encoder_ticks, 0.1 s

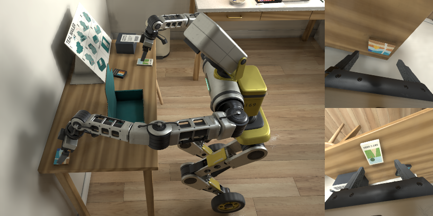R joints 117 89 -102 118 87 -88 35, 393 -406 75, 32 -3 -95, 12 99 1, 86. L joints 96 16 -99 36 86 -59 24, 733 212 61, 56 1 -83, -2 100 0, 108. Torso joints 203. Base. Camera 357 860 985, -4 -68 -73, -100 6 0
3385,3064,883,3389,3036,1052,2450,86,3146,2235,924,2462,3029,1373,2323,108,203,0,0,2048

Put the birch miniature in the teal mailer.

3369,3076,876,3384,3026,1066,2439,86,3145,2233,924,2459,3030,1372,2322,108,203,0,0,2048
